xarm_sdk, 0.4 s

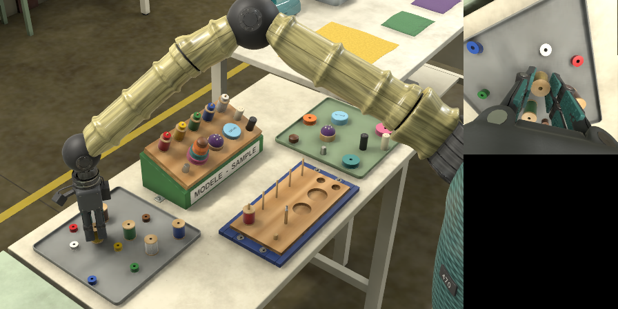R 848 -504 50, -1 0 -100, 2 -100 0, 29. Base. Camera 794 785 1204, -18 -78 -60, -98 22 0
arm.set_servo_cartesian([848.4, -504.5, 50.3, 180.0, 0.5, 0.9])
arm.set_gripper_position(218)
base.move(0.0, 0.0, 0.0)

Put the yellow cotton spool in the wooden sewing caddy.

arm.set_servo_cartesian([809.3, -500.5, 104.7, 180.0, 0.4, 1.6])
arm.set_gripper_position(5)
base.move(-0.1, 0.0, 0.0)
